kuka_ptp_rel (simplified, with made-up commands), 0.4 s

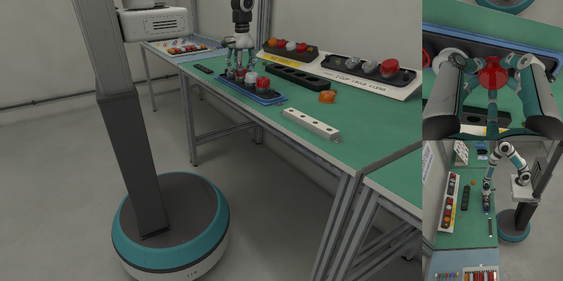R joints -3 34 132 -1 14 -47, 425 21 876, 0 0 -100, 63 78 0, 49, tips 0 -32 146, 31 -10 146, 19 27 146, -19 26 146, -30 -10 146. Torso joints 771. Base. Camera -92 -882 1167, 31 79 -53, 92 -40 -6

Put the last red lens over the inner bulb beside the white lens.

PTP_REL {A1 0.03, A2 1.01, A3 -0.35, A4 -0.04, A5 -0.65, A6 0.01}
GRIP(43.7)
SET_thumb({thumb_x 0.0, thumb_y -8.6, thumb_z 2.7})
SET_index({index_x 10.2, index_y -3.5, index_z 3.6})
SET_middle({middle_x 5.3, middle_y 8.7, middle_z 3.4})
SET_ring({ring_x -7.0, ring_y 9.2, ring_z 4.5})
SET_little({little_x -9.7, little_y -2.8, little_z 3.5})
